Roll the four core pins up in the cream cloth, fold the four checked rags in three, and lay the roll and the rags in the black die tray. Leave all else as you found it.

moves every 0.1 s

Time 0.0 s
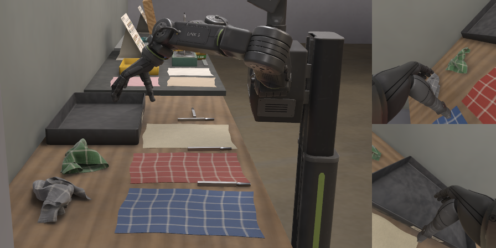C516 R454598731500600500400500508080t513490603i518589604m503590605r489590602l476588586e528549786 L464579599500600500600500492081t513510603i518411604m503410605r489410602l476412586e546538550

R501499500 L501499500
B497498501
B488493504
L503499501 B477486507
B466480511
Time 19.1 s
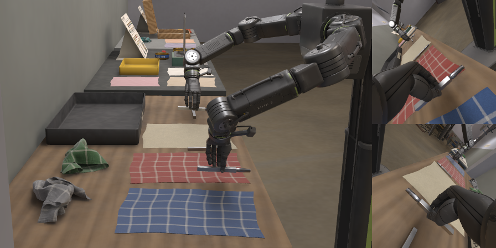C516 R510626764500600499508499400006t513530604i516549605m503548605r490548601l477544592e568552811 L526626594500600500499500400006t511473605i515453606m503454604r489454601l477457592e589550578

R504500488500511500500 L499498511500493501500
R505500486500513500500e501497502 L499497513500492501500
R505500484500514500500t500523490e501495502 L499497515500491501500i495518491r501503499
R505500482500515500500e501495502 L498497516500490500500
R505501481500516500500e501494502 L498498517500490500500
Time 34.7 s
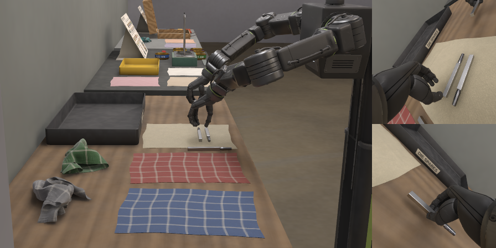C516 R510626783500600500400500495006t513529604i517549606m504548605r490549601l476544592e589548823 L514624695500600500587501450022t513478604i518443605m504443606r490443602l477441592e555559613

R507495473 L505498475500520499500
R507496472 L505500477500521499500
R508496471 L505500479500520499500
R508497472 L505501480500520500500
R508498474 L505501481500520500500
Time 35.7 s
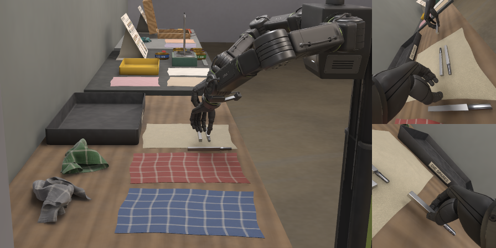C516 R515625762500600500400500494006t513529604i517549606m504548605r490549601l476544592e581551820 L517625679501600500545500411023t513478604i518443605m504443606r490443602l477441592e559544602

R507499481 L505504486500517500500
R506500482 L505505487500517500500
R506500483 L505505488501516500500
R505501484500499500500 L505506488501515500500
R505501486 L505506490500514500500
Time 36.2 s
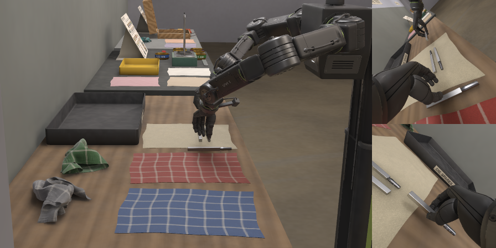C516 R517625755500600500400500494006t513529604i517549606m504548605r490549601l476544592e578554817 L518627673501600500522500403023t513478604i518443605m504443606r490443602l477441592e562549599

R505501487 L504506491500513501500
R505500488 L503505492500511501500
R504500491 L503504494500509500500
L503503496500505500500
hold
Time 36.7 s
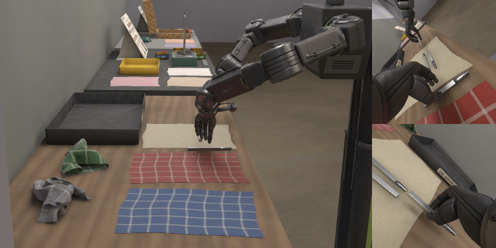C516 R518626751500600500400500493006t513529604i517549606m504548605r490549601l476544592e576555815 L519629670500600500507500400023t513478604i518443605m504443606r490443602l477441592e563553598

R501499499
Rt500520492m500493497r500498499
L501499500
R501499498
R502499490 L501501500
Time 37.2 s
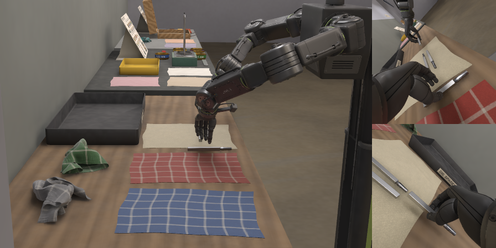C516 R518626750500600500400500493006t512529604i517549606m503548605r490549601l476544592e576555815 L519630670500600500507500400023t513478604i518443605m504443606r490443602l477441592e564553598

R502499480 L501503500
R502500468501499500500 L501505500
R502501460e473510475 L501506499e497501504
R503502455e471511471 L501507499
R503502452500499501500e471513467 L501507499
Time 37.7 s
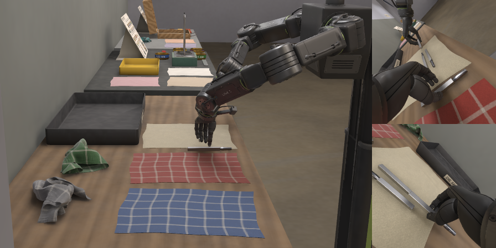C516 R518627736500600500400500492006t512529604i517549606m503548605r490549601l476544592e568559808 L519632670500600500507500400023t513478604i518443605m504443606r490443602l477441592e563554599

R504503451e472515464 L501508500
R503504451e474515463 L501508500499501500500
R503505454500499500500e477515462 L501507500
R503507457e480514463 L501506500
R503509463 L501506500
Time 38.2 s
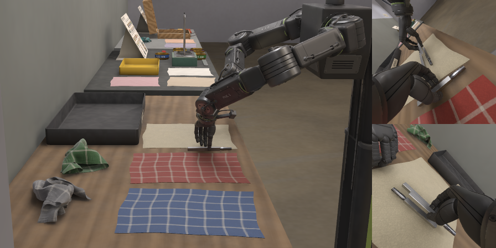C516 R519629717500600501400500491006t512529604i517549606m503548605r490549601l476544592e557565793 L519635670500600500506499400023t513478604i518443605m504443606r490443602l477441592e562555600

R503510469 L501505500
R503507480
hold
hold
hold
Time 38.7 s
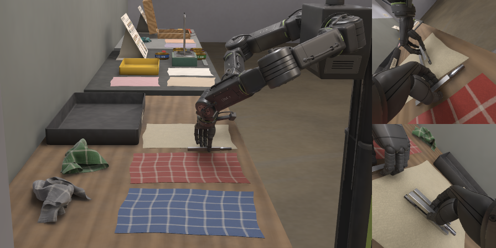C516 R520632710500600501400500491006t512529604i517549606m503548605r490549601l476544592e554569785 L519637670500600500506500400023t513478604i518443605m504443606r490443602l477441592e562556600

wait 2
L501500501
R500499501
R500499502
L501499501
R501499501
hold
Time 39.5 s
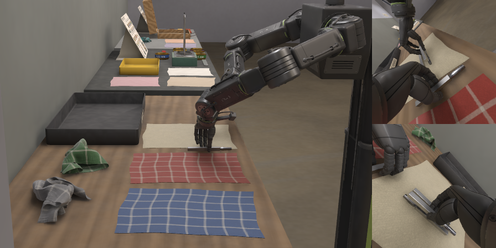C516 R519632710500600500400500491006t512529604i517549606m503548605r490549601l476544592e554569786 L519637670500600499506499400023t513478604i518443605m504443606r490443602l477441592e562556601

hold
Lm500501500r500503500l500503500
L502499501t500495499i500503499m500502499r500506500l500506500
Lt500499500i500502500m500503499r500502500l500502500
L502499500501500501500t500496500i500504500m500505500r500505500l500506500
Lt500498501r500505500l500506500
Lt500497500i500504500m500504500
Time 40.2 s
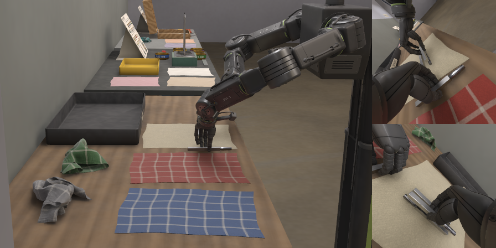C516 R519632710500600500400500491006t512529604i517549606m503548605r490549601l476544592e554569785 L519637670500600500506500400015t513475604i518447605m504447605r490449602l476448592e563557600

Rt501520492r500499500 Lt500496500i500504500m500505500r499500500l501506500
Lt500496500i500504500m500505500r500499500l501506500
Lt500496500i500505500m500505500
Lt500498499i500501499m500501499r500501500l500501500
Lt501489496i499505498m500502498r500502499
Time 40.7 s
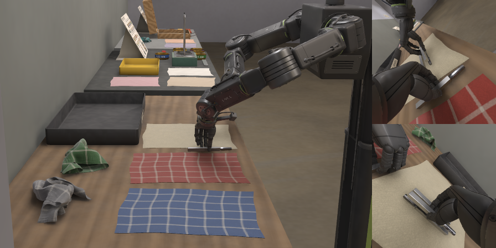C516 R519632710500600500400500491007t512529604i517549606m503548605r490549601l476544592e554569785 L519637670500600500506500400009t513473605i518451606m504452606r490450602l477456592e563557600

Lt502481492i499508496m500504497r500503499
Lt502478491i499511496m500506497r500503499
Lt502480492
Lm500507497
hold
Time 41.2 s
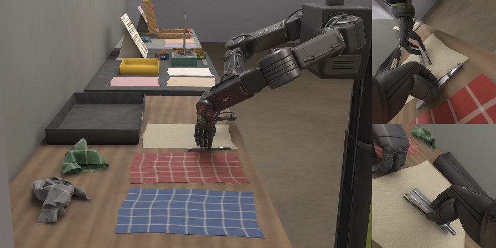C516 R519632710500600500400500491007t512529604i517549606m503548605r490549601l476544592e554569785 L519637670500600500506500400007t513470604i518451605m503451605r489452602l477455592e563557600

Li499512495
R501501500
R501502500
R501503500
R501503500
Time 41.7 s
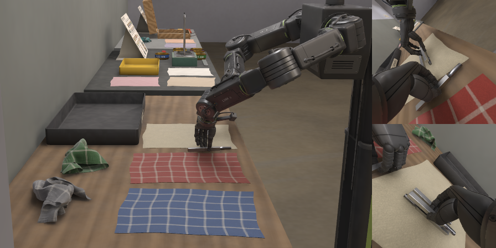C516 R519633710500600500400500491007t512529604i517549606m503548605r490549601l476544592e554569785 L519637670500600500506500400007t513471604i517451605m503452605r489452602l477455592e563557600

R501503500
hold
Lt500481492
hold
hold
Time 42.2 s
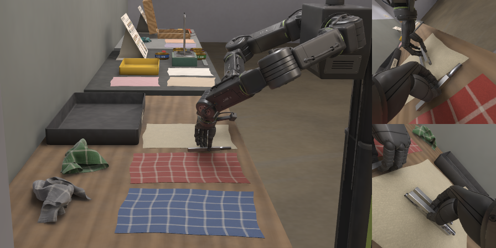C516 R519634710500600500400500491006t512529604i517548605m503548605r490549601l476544592e555570785 L519637670500600500506500400007t513470604i517451605m503452605r489452602l477455592e563557600

hold
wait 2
R501500501t500512496i501491497m500496498
R502500501499500499500t500502500i500498500m500499500r500499500
Rt500499500i500501500m500501500r500501500l500501500
Rt500499500i499502500m500502500r500502500l500502500
